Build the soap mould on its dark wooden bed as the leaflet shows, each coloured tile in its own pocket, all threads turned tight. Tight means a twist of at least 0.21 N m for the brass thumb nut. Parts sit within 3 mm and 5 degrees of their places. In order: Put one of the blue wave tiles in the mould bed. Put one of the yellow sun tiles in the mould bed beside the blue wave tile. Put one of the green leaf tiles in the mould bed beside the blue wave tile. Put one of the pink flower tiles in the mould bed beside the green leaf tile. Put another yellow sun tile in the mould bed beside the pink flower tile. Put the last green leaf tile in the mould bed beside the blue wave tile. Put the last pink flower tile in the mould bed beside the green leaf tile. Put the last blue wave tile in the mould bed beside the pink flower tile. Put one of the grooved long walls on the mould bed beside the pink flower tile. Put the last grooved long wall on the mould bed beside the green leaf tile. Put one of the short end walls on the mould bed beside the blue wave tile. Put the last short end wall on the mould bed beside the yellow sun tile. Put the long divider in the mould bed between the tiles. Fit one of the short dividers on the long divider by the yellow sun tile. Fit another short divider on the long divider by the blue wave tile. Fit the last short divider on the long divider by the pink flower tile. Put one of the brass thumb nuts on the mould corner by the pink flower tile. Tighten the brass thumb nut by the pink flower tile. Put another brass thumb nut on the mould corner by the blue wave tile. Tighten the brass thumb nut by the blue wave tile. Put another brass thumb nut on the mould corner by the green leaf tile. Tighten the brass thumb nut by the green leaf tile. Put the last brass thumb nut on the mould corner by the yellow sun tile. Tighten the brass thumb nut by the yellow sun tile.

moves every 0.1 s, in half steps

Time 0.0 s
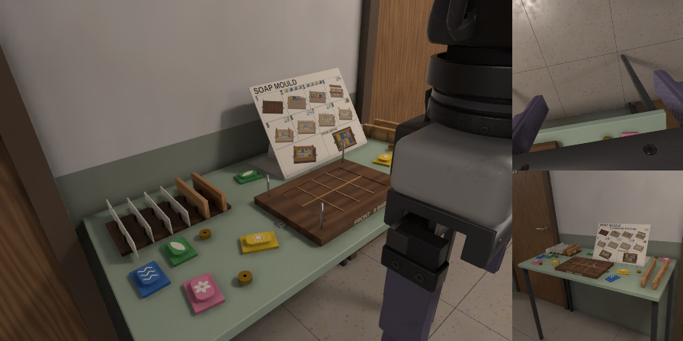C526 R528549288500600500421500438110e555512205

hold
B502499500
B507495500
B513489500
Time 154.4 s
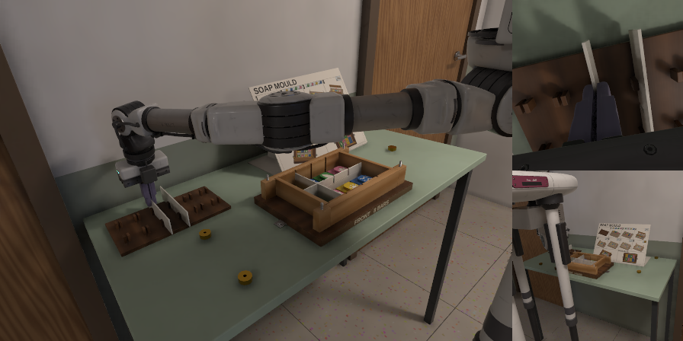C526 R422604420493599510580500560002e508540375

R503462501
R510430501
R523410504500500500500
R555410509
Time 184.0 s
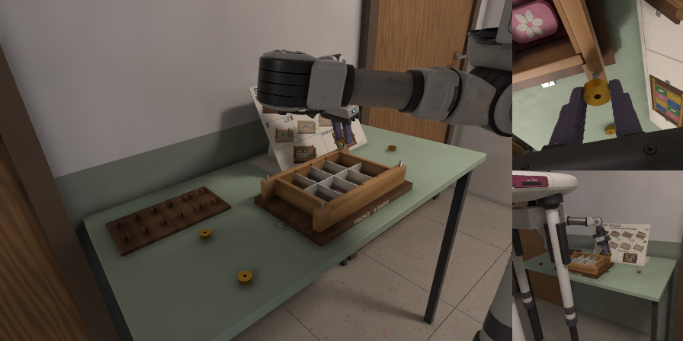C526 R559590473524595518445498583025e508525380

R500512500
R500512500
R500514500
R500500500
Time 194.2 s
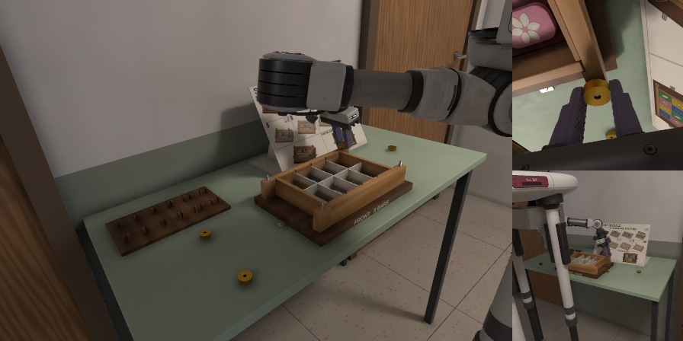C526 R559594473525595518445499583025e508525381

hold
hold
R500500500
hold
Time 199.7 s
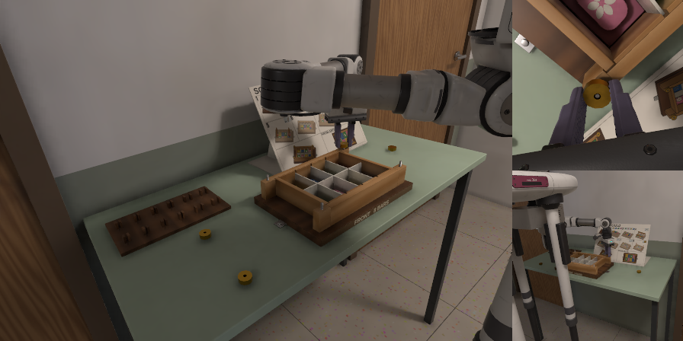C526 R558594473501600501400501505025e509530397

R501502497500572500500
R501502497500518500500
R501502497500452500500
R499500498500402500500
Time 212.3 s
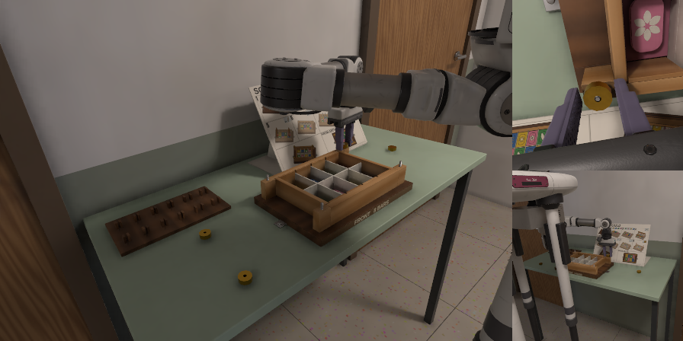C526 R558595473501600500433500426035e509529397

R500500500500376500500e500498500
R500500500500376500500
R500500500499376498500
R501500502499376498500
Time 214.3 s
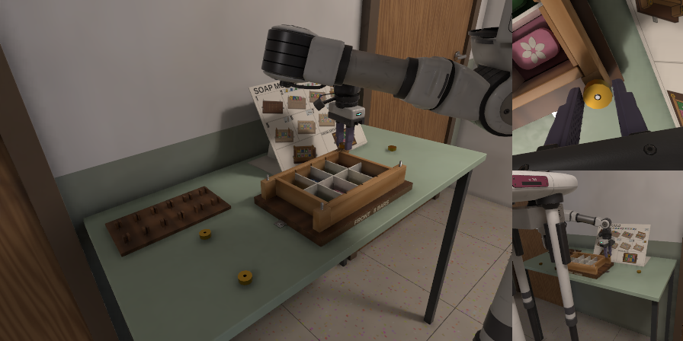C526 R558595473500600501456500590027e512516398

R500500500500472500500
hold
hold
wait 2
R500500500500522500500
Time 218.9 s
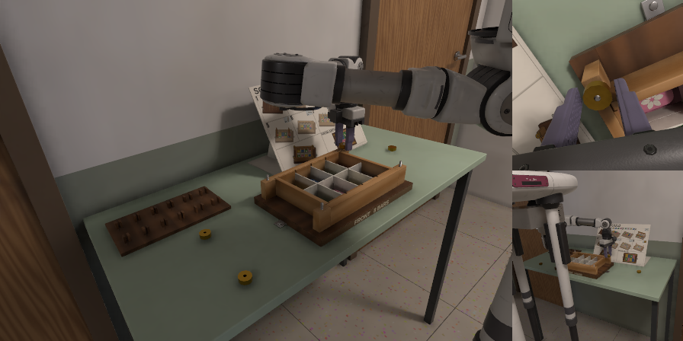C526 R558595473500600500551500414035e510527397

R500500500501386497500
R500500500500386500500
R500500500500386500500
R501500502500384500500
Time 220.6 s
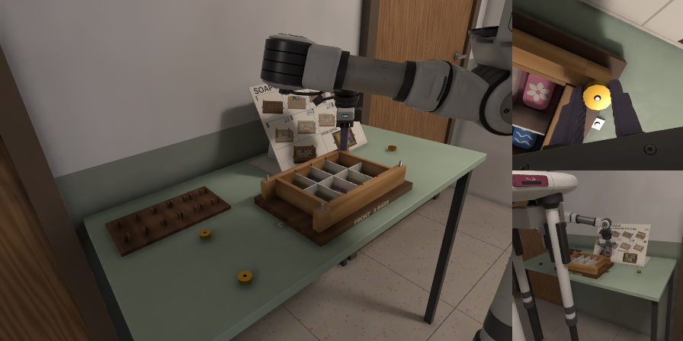C526 R558596473501600500528500596025e511520398

R500498500500548500500
R500498500500580500500
R501500502501606502500
R501500502501618502500
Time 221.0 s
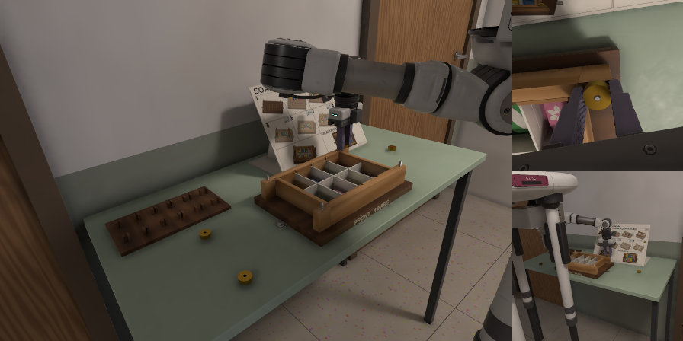C526 R558596473500600500572500569025e510521398

R501500502500620500500
R501500502500620500500
R501500502500622500500e496520497
R501500502500622500500
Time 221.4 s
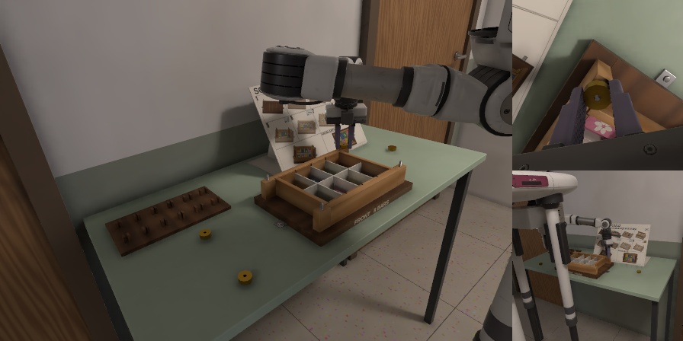C526 R558596473500600500598500478025e510524397

R501500502500622500500
R501500502502620499500
R503500501502620499500
R503500501501622502500
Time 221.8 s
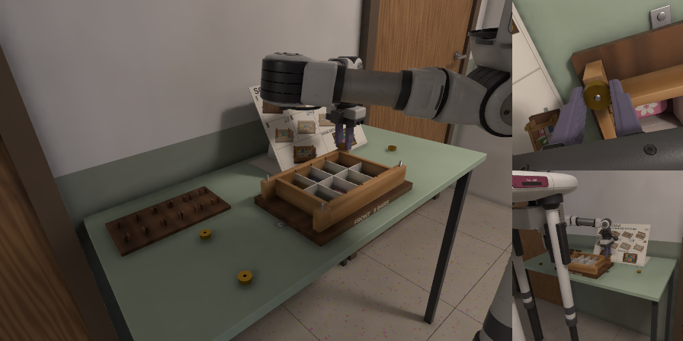C526 R558596473501600500546500411025e510527397

R503500501501616502500
R503500501502588499500
R503500501502560499500
R502500499500544500500
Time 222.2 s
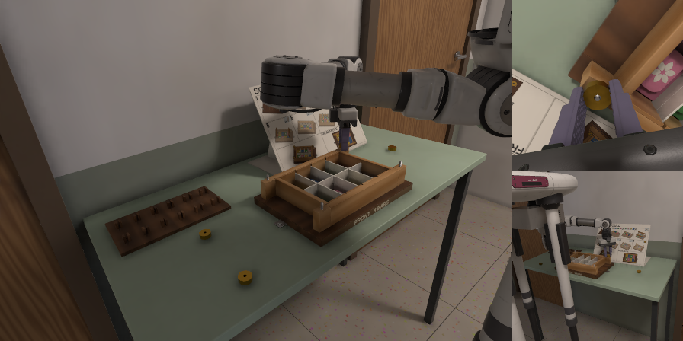C526 R558596473500600500489500401025e509528397

R502500499500540500500
R502500499500540500500
R502500499500542500500
R502500499500542500500
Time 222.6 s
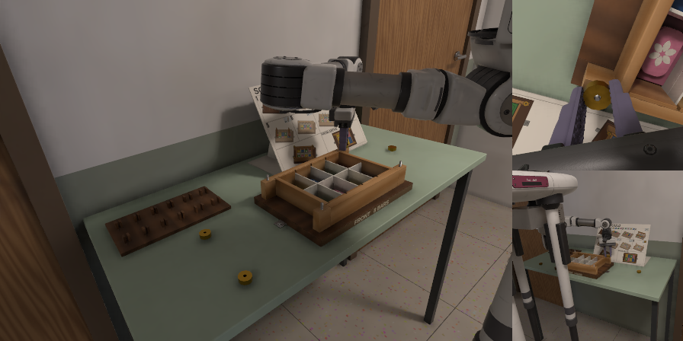C526 R558596473500600500461500408025e509529397

R502500499500540500500
R502500499500540500500
R502500499500540500500
R502500499500532500500
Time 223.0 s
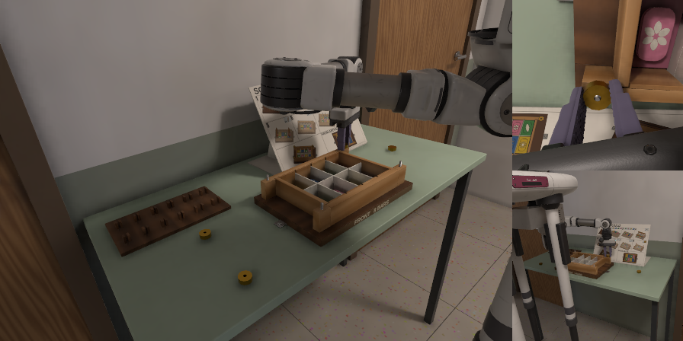C526 R558596473500600500437500422025e509529397

R502500499500522500500
R500500500500496500500
hold
hold
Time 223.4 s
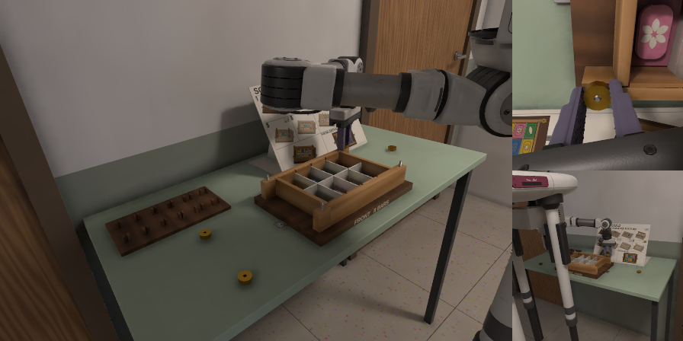C526 R558596473500600500436500423025e509529397

hold
hold
R500500500500498500513
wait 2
R500500500500498500500
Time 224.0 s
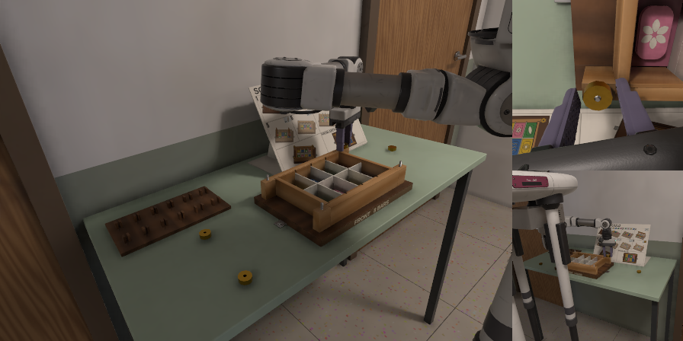C526 R558596473500600500437500423038e509529397

hold
hold
R500484500
R500466500
R500444500
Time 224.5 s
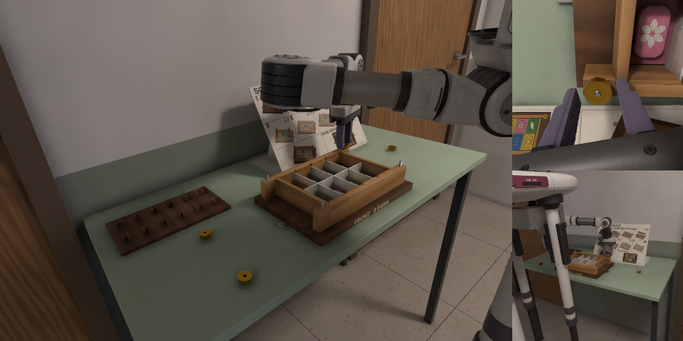C526 R558594473500600500437500422038e509527397

R500434500
R500444500
R501464497
R502484499
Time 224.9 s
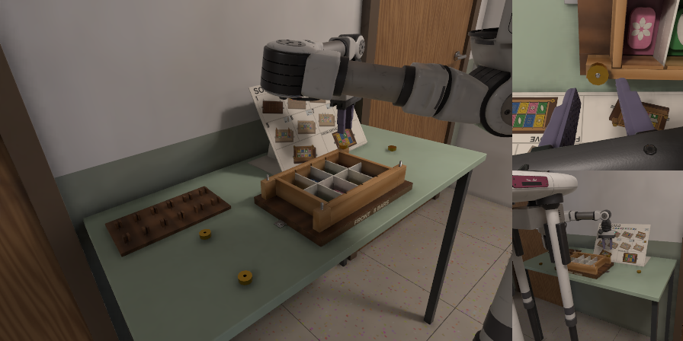C526 R558581473500600500437500422038e510522396

R500496500
hold
hold
B496501500
B484504500
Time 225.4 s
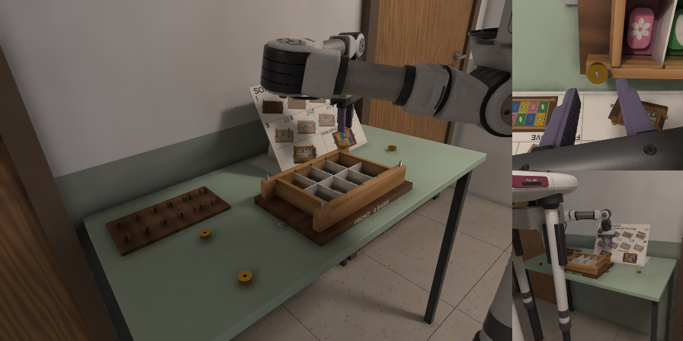C526 R558581473500600500437500422038e510521396

B468508500
B457511500
B454512500
B460510500
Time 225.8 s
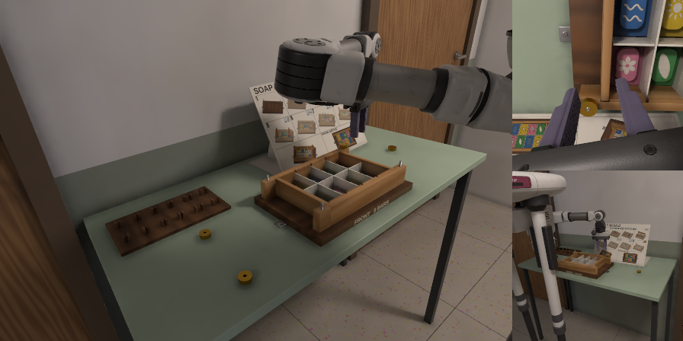C526 R565580457500600500437500422038e517521381

B474506500
hold
hold
hold
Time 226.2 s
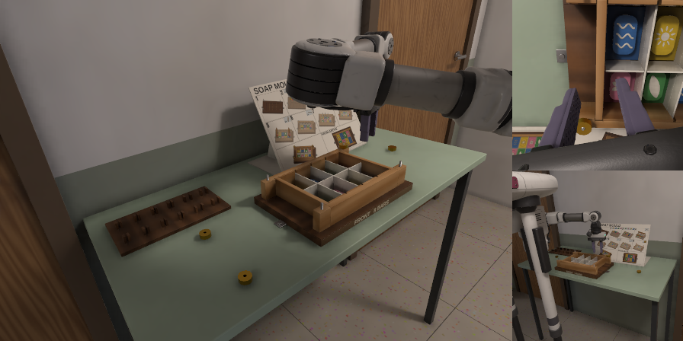C526 R568581451500600500437500422038e520521375

hold
hold
hold
hold
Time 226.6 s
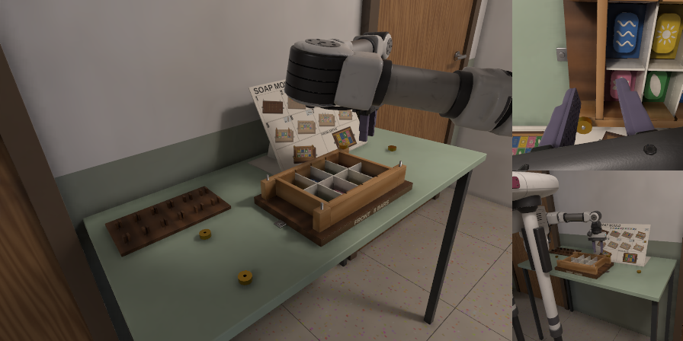C526 R568581452500600500437500422038e520522375

R508504510500494500506
R519508522500488500500
R533516544500476500500
R548522563500466500500
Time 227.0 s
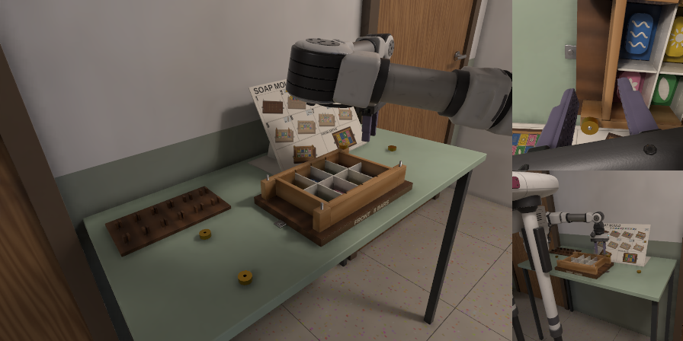C526 R571582456500600500445500417044e521521381

R562528580500456500500
R570532590500450500500
R574534594502448499500
R574534594502448499500
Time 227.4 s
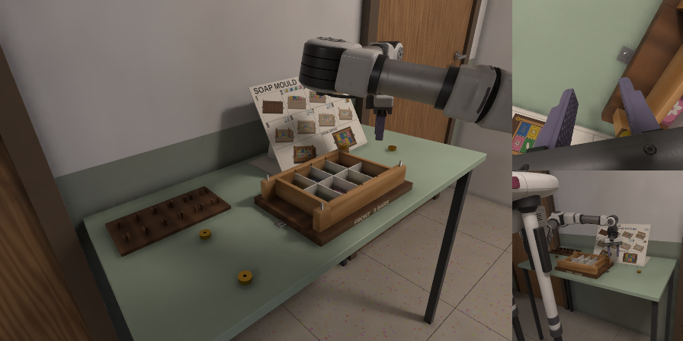C526 R585589474500600499476499403044e530523404

R574534594502446499500
R573536592502448499500
R569538588502450499500
R562542580502454499500
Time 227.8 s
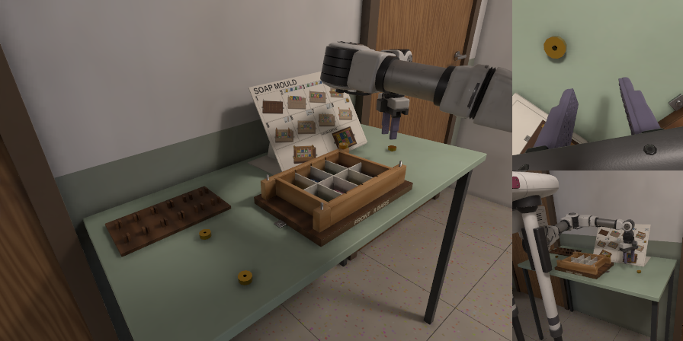C526 R599596491500600500509500400044e544527423

R548544563502464499500
R536546544502476499500
R519538526500486500500
R508528511500494500500
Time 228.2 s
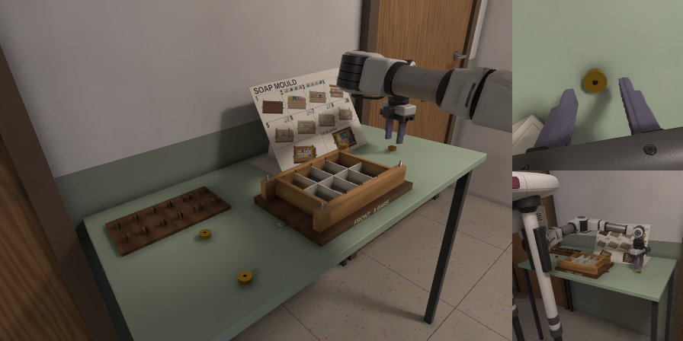C526 R608605503501600500532500405044e554532432

R499516503
hold
R500500500
hold
hold
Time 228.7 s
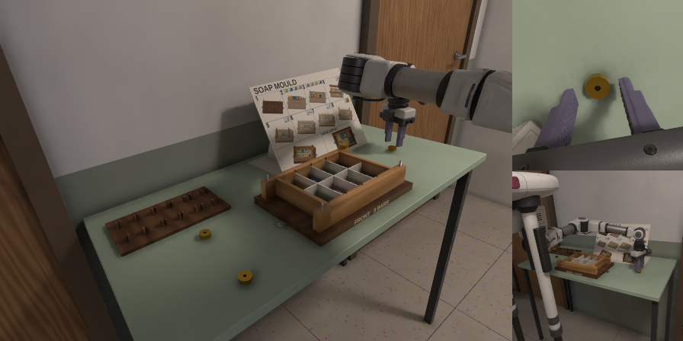C526 R609607504501600500533500406044e555533433

hold
R498512501
R497524499
R497528499
R497524499
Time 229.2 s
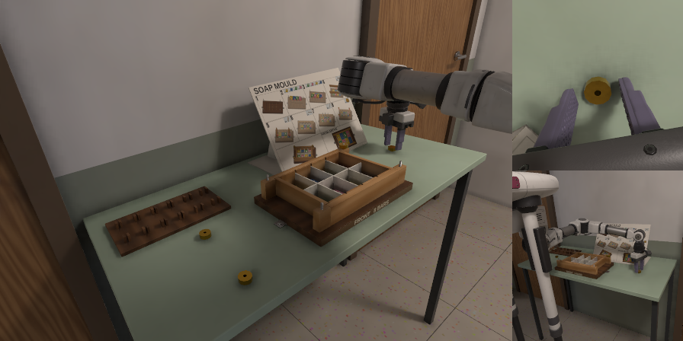C526 R608611504501600500533500406044e554535433

hold
R500504500
hold
R500500500502500499469
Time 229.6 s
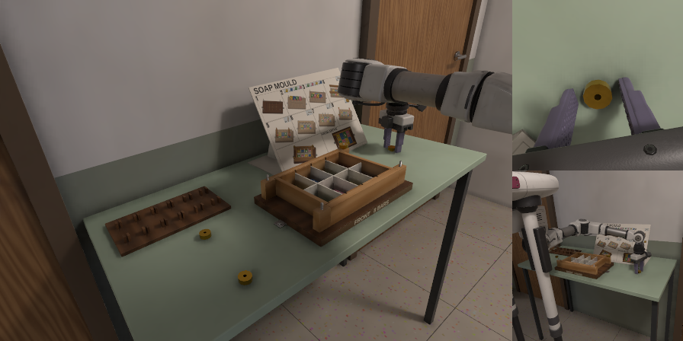C526 R608613504501600500533500406044e555536433

hold
hold
hold
hold
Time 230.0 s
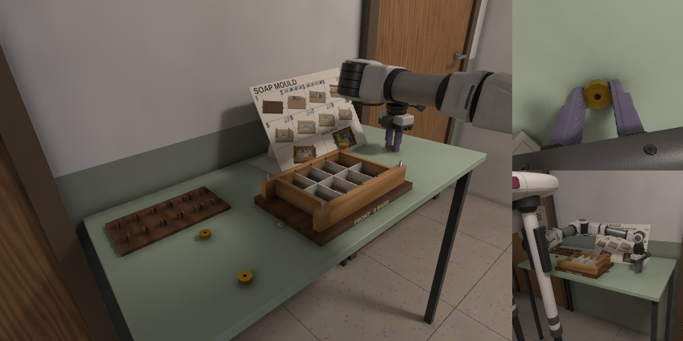C526 R608613504501600501533500406027e554536433

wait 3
R500486500
R500466500500498500500
R498432496500494500500
R497406490498488501500
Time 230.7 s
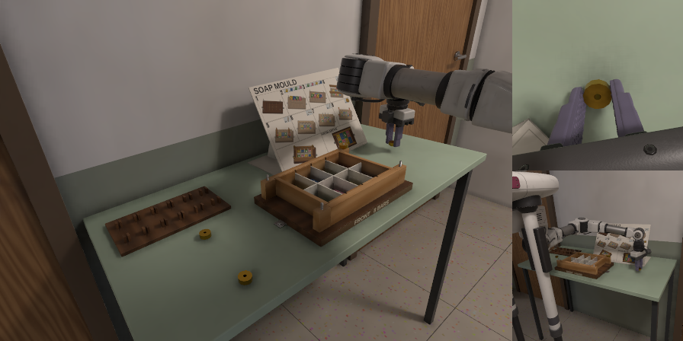C526 R608606503501600501535501406027e553532432

R493394474498468501500
R489402456500444500500e470446466
R482434437499420498500
R476468427497402499500
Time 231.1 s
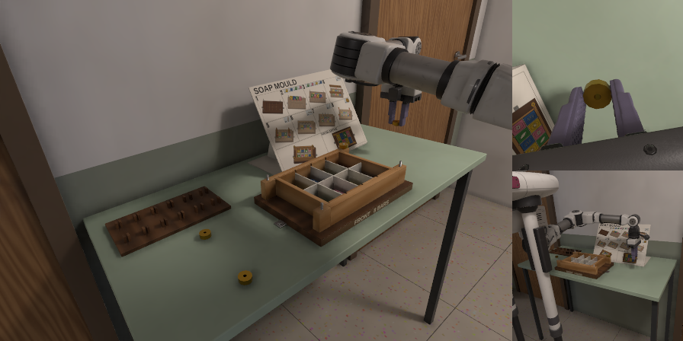C526 R606588497500600502561501420027e547521425

R475492420497394499500
R475500420497392499500
R474502419499392498500
R475502420499394498500
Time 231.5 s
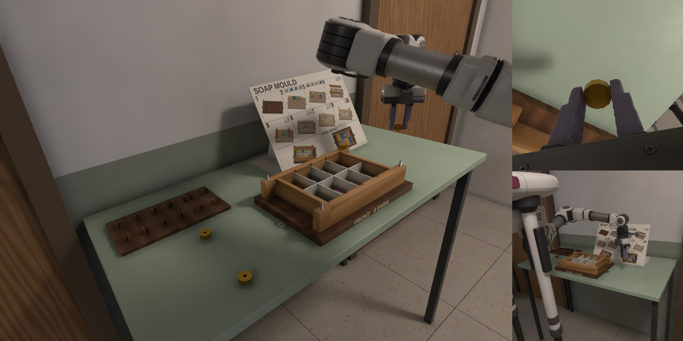C526 R600586478501600501600499494027e538514413

R476500419497394499500
R474500419497392499500e465490437
R474500419497392499500e463500433
R475502420499392498500e466496430
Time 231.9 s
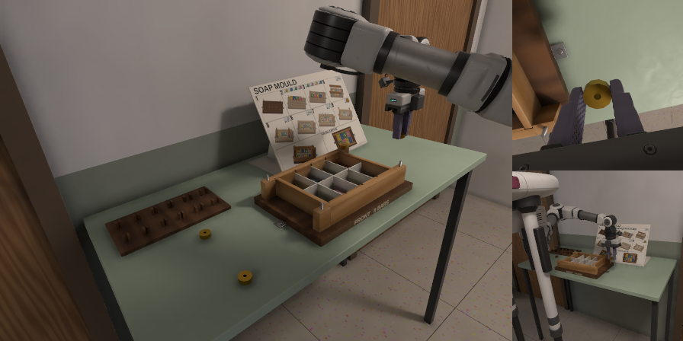C526 R595586461501600501575499566027e531510399

R476502422499394498500e469506430
R477500424498396501500e470502428
R478502430497406499500e484486433
R481502440497418499500e491474439
